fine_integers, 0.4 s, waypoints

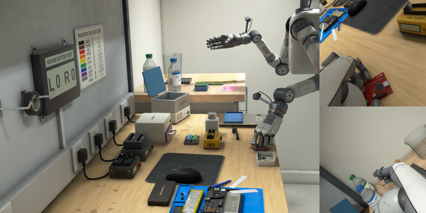R 462 -92 326, 56 81 -15, 82 -57 1, 96, tips 15 -12 123, 21 106 124, 4 106 125, -13 107 122, -28 104 102. L 260 631 -4, 12 -9 -99, -49 -87 2, 24, tips 17 -19 107, 17 -74 107, 6 -43 68, -10 -40 60, -21 -40 55. Camera 310 2195 563, 20 -95 -24, -98 -19 -5
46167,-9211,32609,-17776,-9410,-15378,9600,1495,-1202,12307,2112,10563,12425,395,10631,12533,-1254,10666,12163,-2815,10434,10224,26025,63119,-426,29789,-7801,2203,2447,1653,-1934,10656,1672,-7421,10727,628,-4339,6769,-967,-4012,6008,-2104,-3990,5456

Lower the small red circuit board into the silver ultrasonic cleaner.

46164,-9190,32634,-17779,-9414,-15374,9600,1492,-1200,12307,2113,10562,12425,393,10631,12533,-1256,10666,12164,-2816,10434,10224,26024,63120,-75,29787,-7800,2201,945,1650,-2346,10543,1730,-6927,10590,627,-4339,6509,-969,-4064,5737,-2098,-4046,5281
